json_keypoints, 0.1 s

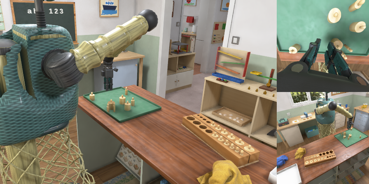R 517 203 144, 0 -1 -100, -21 -98 1, 24. Base. Camera -284 -1191 727, 57 74 -36, 80 -60 3
{"arm": {"points": [517.3, 204.3, 264.3, 521.4, 224.4, 144.0, 512.3, 181.3, 144.6]}, "base": [0.0, 0.0, 0.000]}

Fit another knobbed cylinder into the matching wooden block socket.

{"arm": {"points": [495.9, 253.1, 263.8, 500.0, 273.9, 143.6, 490.9, 230.9, 143.9]}}
